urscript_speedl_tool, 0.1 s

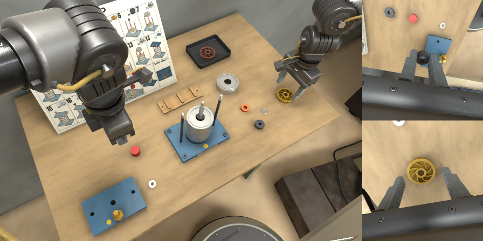R 370 690 518, 0 100 0, -49 0 87, 67. L -120 515 254, 0 100 0, 50 0 -87, 21. Camera 739, 2 87 49, 100 -3 0

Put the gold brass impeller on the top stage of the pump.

speedl(in_tool([-0.004, -0.006, 0.004, 0.00, 0.00, 0.00]), a=5) # right
rq_move(99) # right
speedl(in_tool([0.000, 0.000, 0.000, 0.00, 0.00, 0.00]), a=5) # left
rq_move(233) # left
